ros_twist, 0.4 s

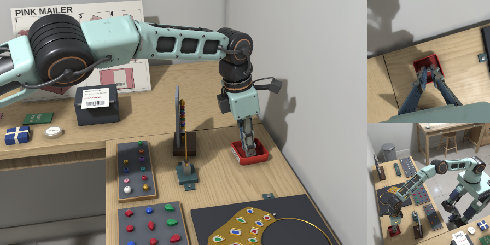R 767 90 30, 22 2 -98, -10 -99 -5, 15. Base. Camera 404 -637 594, 22 82 -52, 96 -27 -2

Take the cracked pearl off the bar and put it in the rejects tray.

twist: {linear: {x: 0.001, y: 0.000, z: 0.005}, angular: {x: 0.00, y: -0.01, z: 0.00}}
gripper: {position: 0.030}
cmd_vel: {linear: {x: 0.000, y: 0.000}, angular: {z: 0.000}}
